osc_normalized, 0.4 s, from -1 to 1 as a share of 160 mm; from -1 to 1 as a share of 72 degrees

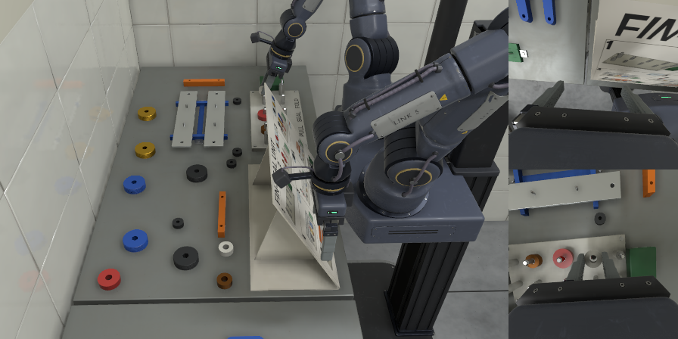R 329 -376 935, 34 0 -94, -1 -100 0, 32. L 252 328 1044, 0 0 -100, 0 -100 0, 110. Base. Camera 405 976 1759, -2 -76 -65, -100 3 0

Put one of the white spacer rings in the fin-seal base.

[-0.004, -0.001, -0.054, 0.000, 0.000, 0.000, 0.99, 0.000, 0.000, 0.000, 0.000, 0.000, 0.000, -1.00, 0.000, 0.000, 0.000]
